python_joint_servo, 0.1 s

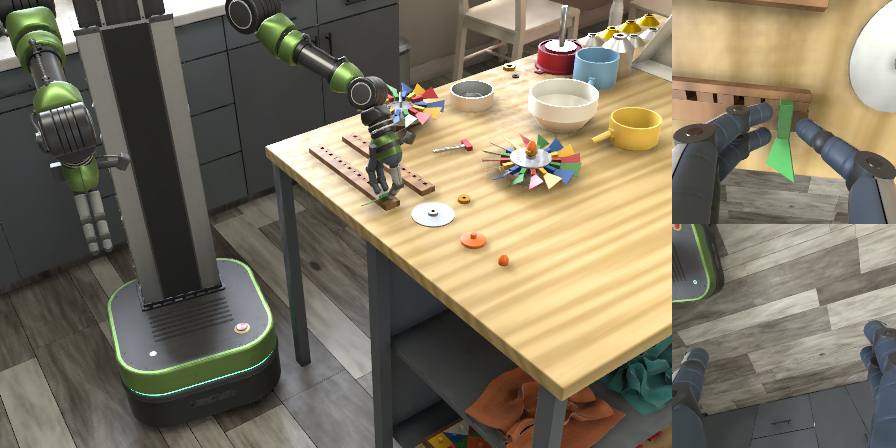R joints -4 55 21 3 -115 5, 660 -171 1046, 0 0 -100, 100 0 0, 126, tips 0 -75 146, 12 74 147, -12 74 147. L joints 35 11 60 23 -37 143, 485 472 842, -4 -1 -100, 98 20 -4, 19, tips 0 19 145, 12 -18 147, -12 -18 146. Torso joints 837. Base. Camera 1911 -129 1810, -78 26 -56, 35 93 -6
right.servo_j([-0.075, 0.956, 0.359, 0.053, -2.011, 0.080])
right.gripper.move(0.126)
right.move_thumb(0.000, -0.075, 0.146)
right.move_index(0.012, 0.074, 0.147)
right.move_middle(-0.012, 0.074, 0.147)
left.servo_j([0.608, 0.184, 1.050, 0.408, -0.652, 2.488])
left.gripper.move(0.019)
left.move_thumb(0.000, 0.019, 0.145)
left.move_index(0.012, -0.018, 0.147)
left.move_middle(-0.012, -0.018, 0.146)
torso.move(0.837)
base.move(0.000, 0.000, 0.000)

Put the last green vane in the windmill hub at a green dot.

left.servo_j([0.608, 0.190, 1.025, 0.418, -0.634, 2.474])
left.move_thumb(0.000, 0.018, 0.145)
left.move_index(0.012, -0.018, 0.146)
left.move_middle(-0.012, -0.017, 0.146)
